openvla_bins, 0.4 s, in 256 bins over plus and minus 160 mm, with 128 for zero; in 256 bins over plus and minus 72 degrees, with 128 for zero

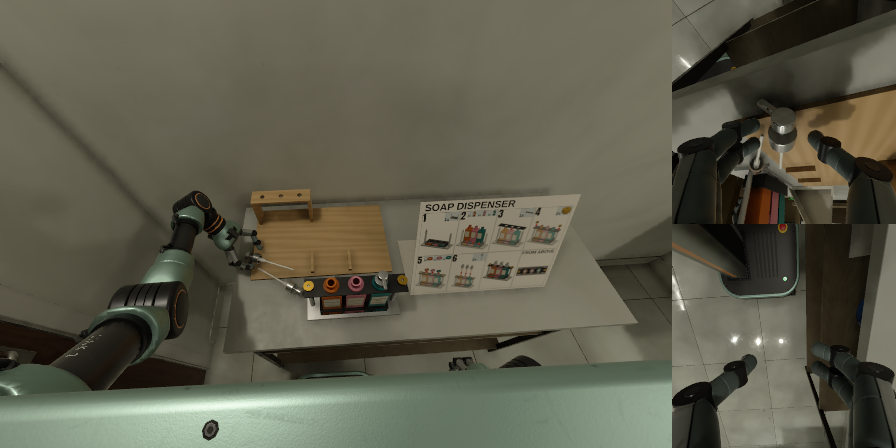R 299 391 614, 0 56 83, -5 -83 56, 60, tips 0 -39 145, 12 38 146, -12 38 146. L -263 101 832, 49 62 62, 31 -78 53, 52, tips 0 35 145, 12 -34 146, -12 -34 147. Base. Camera 1580, 0 -56 -83

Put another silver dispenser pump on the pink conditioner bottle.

128 128 128 128 128 128 122 128 128 128 128 128 128 128 128 128 129 130 130 128 128 128 102 128 126 128 128 130 128 128 130 128 128 128 128
